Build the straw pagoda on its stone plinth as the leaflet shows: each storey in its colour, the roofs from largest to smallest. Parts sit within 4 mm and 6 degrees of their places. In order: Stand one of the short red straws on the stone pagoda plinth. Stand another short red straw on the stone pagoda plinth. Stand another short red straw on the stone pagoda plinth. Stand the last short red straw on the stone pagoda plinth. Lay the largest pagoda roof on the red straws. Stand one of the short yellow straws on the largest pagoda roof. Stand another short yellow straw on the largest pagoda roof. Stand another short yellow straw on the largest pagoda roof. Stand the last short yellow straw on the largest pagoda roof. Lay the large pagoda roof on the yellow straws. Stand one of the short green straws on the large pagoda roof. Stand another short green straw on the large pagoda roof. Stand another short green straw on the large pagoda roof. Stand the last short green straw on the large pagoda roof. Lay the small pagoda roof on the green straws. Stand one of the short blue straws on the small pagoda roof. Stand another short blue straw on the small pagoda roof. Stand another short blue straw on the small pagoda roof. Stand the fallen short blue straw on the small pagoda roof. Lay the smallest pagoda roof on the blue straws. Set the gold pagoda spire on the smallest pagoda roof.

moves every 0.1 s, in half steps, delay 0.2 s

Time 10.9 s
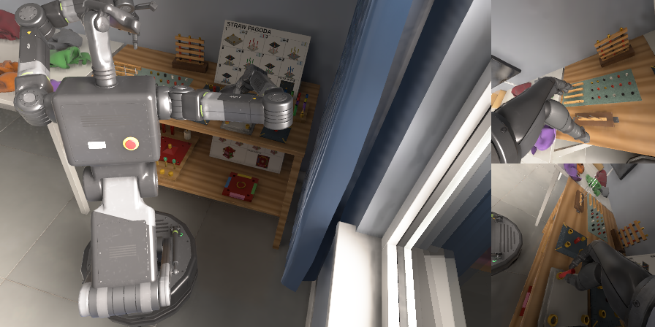C545 R494729560500600500413500550003t515533625i516558626m506545565r490541558l479541552e533665477 L397678601500600500517500401096t515512623i521394624m504394625r487393622l472396602e327646553

R508448505500504500500t500490500i499511500m500500502r500498503
R518440514500508500500t500489500i499513500m500497505r500498504l501497503
R538442533500512500500m500498505l501497503
R559450548500516500500m500500503r500500502l501498503
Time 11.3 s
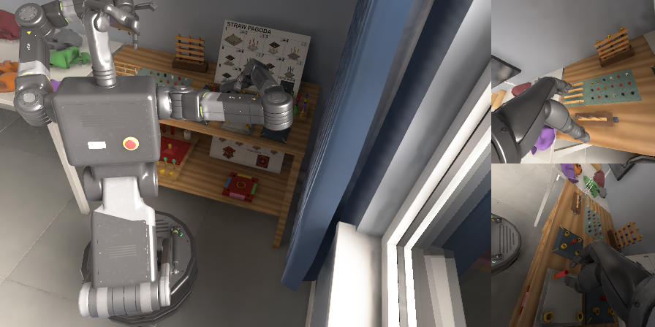C545 R496721561500600500414500551015t515526625i515566626m506544566r490541560l478541553e533664476 L397678601500600500517500401096t515512623i521394624m504394625r487393622l472396602e327646553

R574464560500518500500t500499500m500500502r500500502
R577476563500520500500m500500502r500500502l500500502
R580486566500522500500m500500502r500500502
R582494565500524500500m500500502r500500502
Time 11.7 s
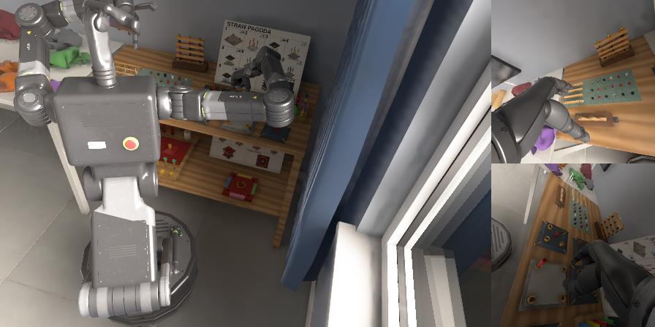C545 R509712571500600500421500561023t515520625i515573626m506543571r490540564l479538557e534665481 L397678601500600500517500401096t515512623i521394624m504394625r487393622l472396602e327646553

R580502566501524497500m500501502l500501501
R580506566501524497500
R580512566501524497500l500501501
R582518563502522499500
